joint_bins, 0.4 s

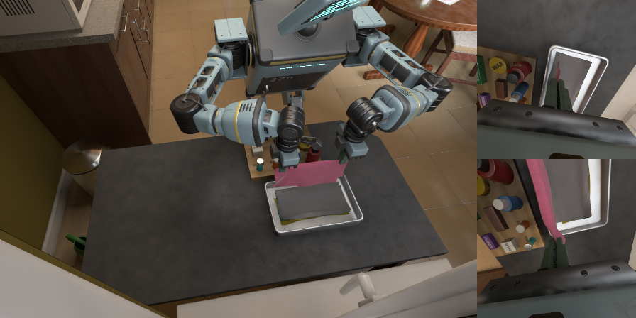R joints 123 34 -79 102 -89 101 -21, 515 -145 179, 0 -1 -100, 100 0 0, 3. L joints 123 21 -79 95 90 -101 -15, 514 60 179, 0 0 -100, 100 0 0, 3. Torso joints 295. Base. Camera 987 -350 925, -58 8 -81, 15 99 -1

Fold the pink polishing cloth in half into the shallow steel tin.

119 125 123 132 119 120 134 8 118 137 124 141 120 134 131 7 128 128 128 128
